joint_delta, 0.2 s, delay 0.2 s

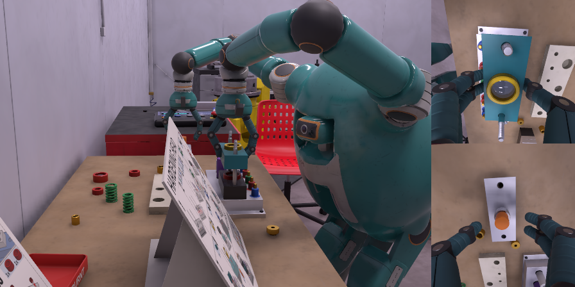R joints 82 114 -60 125 105 -80 -126, 367 -403 107, -1 -1 -100, -94 34 1, 66, tips 0 -42 145, 12 41 147, -12 41 147. L joints 136 43 -91 111 -67 76 73, 381 -12 143, 0 0 -100, 94 -34 -1, 49, tips 0 34 145, 12 -32 147, -12 -32 146. Torso joints 409. Base. Camera 876 960 414, -41 -89 -22, -91 41 1

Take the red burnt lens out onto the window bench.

R600415549528539386683501t500499500i500501500m500500500 L559523552446583585454485t500458481i500533489m500531490 B500500500
